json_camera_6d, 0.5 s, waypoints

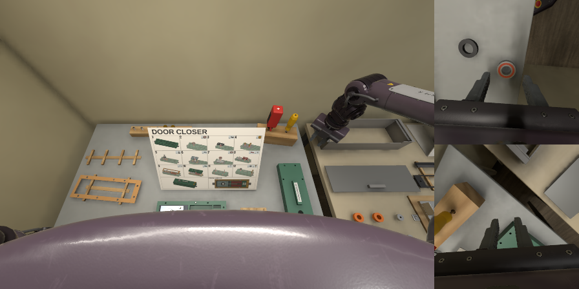R 418 -16 730, 0 49 87, 71 62 -35, 26. L -443 359 610, 0 49 87, 1 87 -49, 56. Base. Head 0 60. Camera 769, 0 -50 -87
{"right": {"position": [0.418, -0.016, 0.730], "rotation": [0.707, -0.615, 0.351, 0.708, 0.616, -0.346], "gripper": 0.026}, "left": {"position": [-0.443, 0.359, 0.610], "rotation": [1.000, -0.006, 0.003, 0.007, 0.869, -0.494], "gripper": 0.056}, "base": [0.000, 0.000, 0.000], "head": [0.000, 1.049]}

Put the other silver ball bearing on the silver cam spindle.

{"right": {"position": [0.418, -0.016, 0.731], "rotation": [0.706, -0.614, 0.353, 0.708, 0.616, -0.346], "gripper": 0.026}, "left": {"position": [-0.444, 0.381, 0.648], "rotation": [1.000, -0.004, 0.007, 0.007, 0.869, -0.495], "gripper": 0.056}, "base": [0.000, 0.000, 0.000], "head": [0.000, 1.047]}
